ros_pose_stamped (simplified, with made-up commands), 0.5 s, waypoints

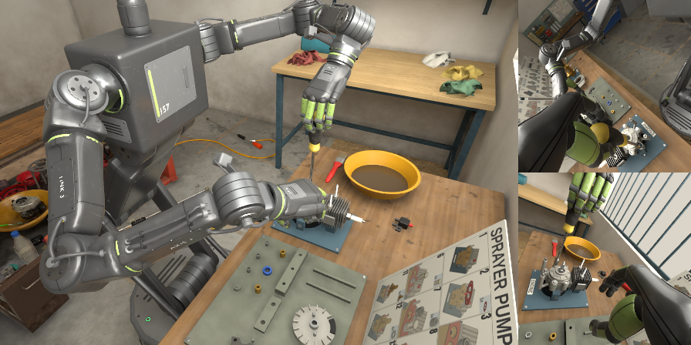R 491 -133 1007, -1 34 -94, 54 80 28, 45, tips 15 16 124, 24 77 125, 6 77 125, -10 41 66, -22 39 59. L 442 80 1101, -2 4 -100, 24 97 3, 23, tips 13 -26 124, 22 -62 126, 5 -66 126, -13 -56 122, -28 -59 109. Base. Camera 645 -598 1476, -37 71 -60, 89 45 -2
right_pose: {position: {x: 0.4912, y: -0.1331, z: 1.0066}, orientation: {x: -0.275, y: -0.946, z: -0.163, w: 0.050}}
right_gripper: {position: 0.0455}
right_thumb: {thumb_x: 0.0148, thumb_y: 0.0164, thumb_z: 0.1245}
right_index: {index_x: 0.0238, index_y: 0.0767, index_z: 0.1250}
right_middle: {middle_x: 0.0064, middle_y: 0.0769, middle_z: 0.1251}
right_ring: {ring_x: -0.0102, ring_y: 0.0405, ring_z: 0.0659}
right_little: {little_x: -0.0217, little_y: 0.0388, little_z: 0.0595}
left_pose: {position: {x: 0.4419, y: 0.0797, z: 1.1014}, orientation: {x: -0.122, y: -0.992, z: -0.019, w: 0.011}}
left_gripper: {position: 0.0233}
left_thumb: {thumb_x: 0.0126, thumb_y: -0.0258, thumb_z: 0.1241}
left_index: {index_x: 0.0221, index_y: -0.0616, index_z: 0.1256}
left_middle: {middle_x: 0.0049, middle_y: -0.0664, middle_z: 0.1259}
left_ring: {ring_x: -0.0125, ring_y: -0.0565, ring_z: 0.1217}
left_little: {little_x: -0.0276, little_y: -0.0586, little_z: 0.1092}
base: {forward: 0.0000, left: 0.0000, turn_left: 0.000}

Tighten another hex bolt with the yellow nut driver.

right_pose: {position: {x: 0.4912, y: -0.1329, z: 1.0065}, orientation: {x: -0.275, y: -0.946, z: -0.164, w: 0.050}}
right_thumb: {thumb_x: 0.0150, thumb_y: 0.0158, thumb_z: 0.1244}
right_index: {index_x: 0.0237, index_y: 0.0775, index_z: 0.1250}
right_middle: {middle_x: 0.0065, middle_y: 0.0769, middle_z: 0.1252}
right_ring: {ring_x: -0.0102, ring_y: 0.0406, ring_z: 0.0661}
right_little: {little_x: -0.0210, little_y: 0.0388, little_z: 0.0590}
left_pose: {position: {x: 0.4421, y: 0.0804, z: 1.1013}, orientation: {x: -0.122, y: -0.992, z: -0.018, w: 0.011}}
left_gripper: {position: 0.0510}
left_thumb: {thumb_x: 0.0141, thumb_y: -0.0134, thumb_z: 0.1238}
left_index: {index_x: 0.0214, index_y: -0.0792, index_z: 0.1253}
left_middle: {middle_x: 0.0044, middle_y: -0.0801, middle_z: 0.1251}
left_ring: {ring_x: -0.0125, ring_y: -0.0769, ring_z: 0.1217}
left_little: {little_x: -0.0277, little_y: -0.0767, little_z: 0.1097}
